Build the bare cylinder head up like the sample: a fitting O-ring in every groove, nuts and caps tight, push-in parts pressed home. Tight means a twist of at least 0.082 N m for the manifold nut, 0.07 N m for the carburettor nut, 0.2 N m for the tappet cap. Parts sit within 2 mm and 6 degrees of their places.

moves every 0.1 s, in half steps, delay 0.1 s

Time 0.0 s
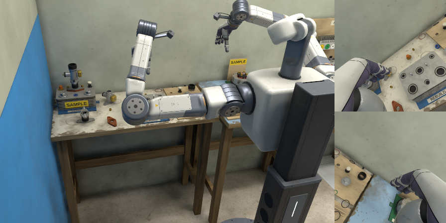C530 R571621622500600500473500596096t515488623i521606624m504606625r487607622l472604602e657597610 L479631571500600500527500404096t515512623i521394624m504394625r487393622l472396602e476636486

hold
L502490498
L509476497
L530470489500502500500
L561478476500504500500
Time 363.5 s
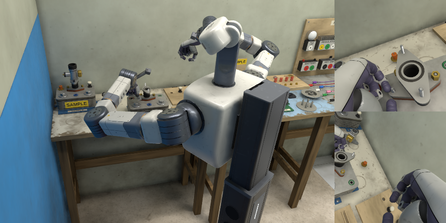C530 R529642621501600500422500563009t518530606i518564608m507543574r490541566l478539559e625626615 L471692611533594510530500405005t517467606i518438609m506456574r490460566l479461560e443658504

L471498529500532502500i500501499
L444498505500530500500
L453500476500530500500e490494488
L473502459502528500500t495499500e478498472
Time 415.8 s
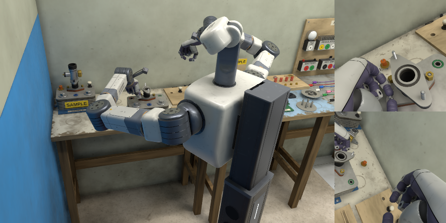C530 R529642621500600500423500563009t518530606i518564608m507543574r490541566l478539559e625626615 L469691612534594503510500400000t518465606i520447607m507456574r490460566l479461560e443654505

L500500500500536500500t502485492i502513491m500500497r500500497
L500500500500524500500t501485492i501514491m500500497r500500497l501499497
Lt501486493i501513492m500500497r500500497
L498502500500502500500t502485491i503514490m500500497r500500497l500500498
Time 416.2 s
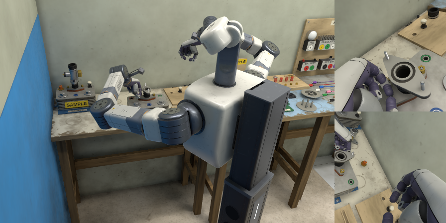C530 R530642621500600500423500563009t518530606i518564608m507543574r490541566l478539559e625626615 L469691612534594496490500400000t518463606i519447607m507456570r490460562l479461556e445654508

Lt502484490i503515489m500500497r500500497l500500498
Lm500500497l500500498
L498502500500500500500m500500497r500499497l500499498
hold
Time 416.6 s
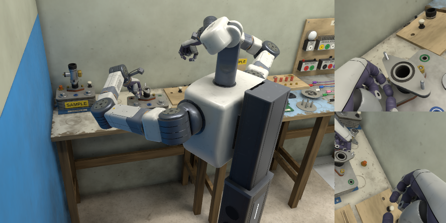C530 R530642621500600500423500563009t518530606i518564608m507543574r490541566l478539559e625626615 L469691612534594496489500401000t518463606i519447608m507456566r490460559l479460553e445654509

Lm500499498l500499498
hold
Lt501492495i501508495l500499500
Lt500501500i500501500m500501501l500500501
Lt500502500i500498500
Lt500504500i500495500
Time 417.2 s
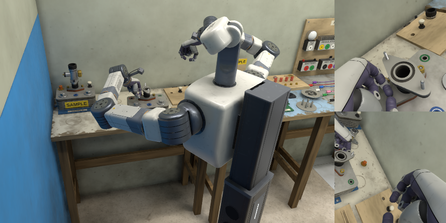C530 R530642621500600500423500563009t518530606i518564608m507543574r490541566l478539559e625626615 L469691612534594496489500401000t518464606i519447608m507456564r490459557l478459552e445654508

Lt499509502i499489500m500500502r500501502l501501502
Li499490500m500500506r500501504l501501504
Lt500503500i499494500m500500506l500501503
Lt500499499m500500506r499499505
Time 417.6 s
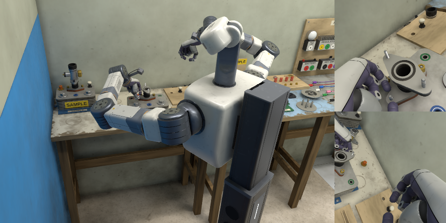C530 R529642621500600500423500563009t518530606i518564608m507543574r490541566l478539559e625626615 L469691612534594496489500401011t517472607i518436608m507457569r491460560l479460555e445654508

Lm500500504l500500502
Lm500500503r500499503
Lr500500502
Lr500500502l500500502
L500494500
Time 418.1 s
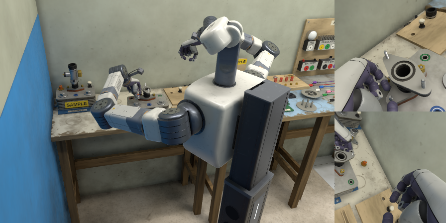C530 R529642621500600500423500563009t518530606i518564608m507543574r490541566l478539559e625626615 L469691612534594496489500401009t518470606i518436608m507457574r490459564l478460557e445654508

L498484500r500500501
L494476501l501500501
L492474501
L494480501
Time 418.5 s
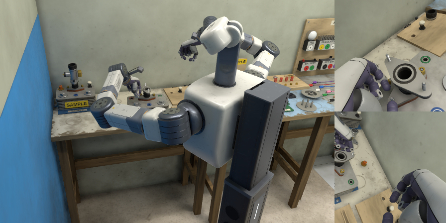C530 R529642621500600500423500563009t518530606i518564608m507543574r490541566l478539559e625626615 L469689612534594496489500401009t518470606i518436608m507457574r490459566l478460559e445653509

hold
hold
L500500500
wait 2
L502502500500496500500e495494493
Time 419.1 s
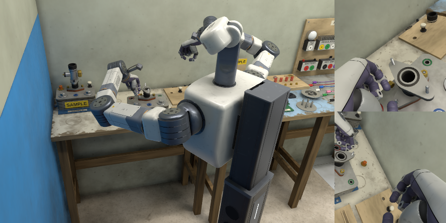C530 R529642621500600500423500563009t518530606i518564608m507543574r490541566l478539559e625626615 L468686612534594496489500401009t518470606i518436608m507457574r490459566l479460559e445652509

L502504500500490500500
L504508499500484500500
L504510499500478500500
L504514499500472502500
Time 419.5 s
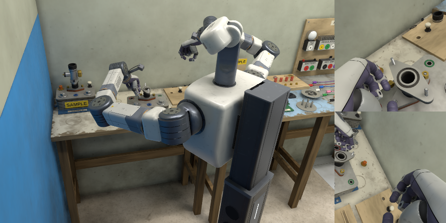C530 R529642621500600500423500563009t518530606i518564608m507543574r490541566l478539559e625626615 L468687612534594499497500400009t518470606i518436608m507457574r490459566l479460559e444651507

L502516498500468500500
L504516499500470500500
L502514498500474500500
L502510498500480500500
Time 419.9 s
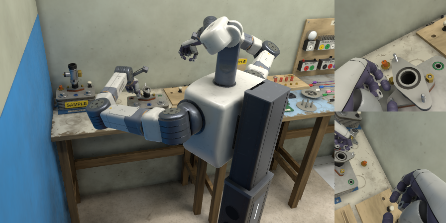C530 R529642621500600500423500563009t518530606i518564608m507543574r490541566l478539559e625626615 L469690612533594507520500402009t518470606i518436608m507457574r490459566l479460559e441652504

L500506500500486498500
hold
L500502500500498500500
hold
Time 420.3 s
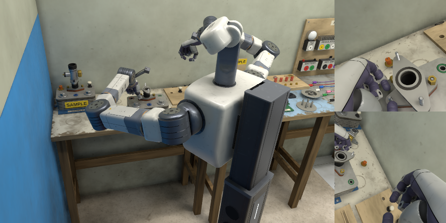C530 R530642621500600500423500563009t518530606i518564608m507543574r490541566l478539559e625626615 L469691612533594509526500403009t518470606i518436608m507457574r490459566l479460559e441653503

hold
hold
L508500501t500498499i500502499
L517500507t501493498i501506498m500500498r500500498l500500499
L518500515t500497499i500502499m499500500r500501500l500501500
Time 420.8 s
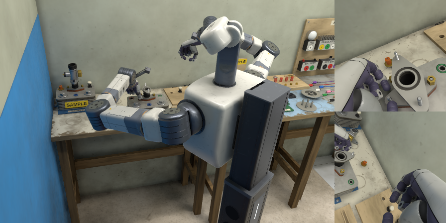C530 R529642621500600500423500563009t518530606i518564608m507543574r490541566l478539559e625626615 L470691612533594509526500404008t518469606i518437607m507457574r490459566l479460559e441653503

L506500521t501493498i501506498m500500498r500500498l500500498
L476500510t500501500i500501500m500500501r500500501l500500501
L451500492t500497499i501505499m500500499r500499498l500500499
L461500467t499505502i499497502m500500502r500500502l500500501e476496465
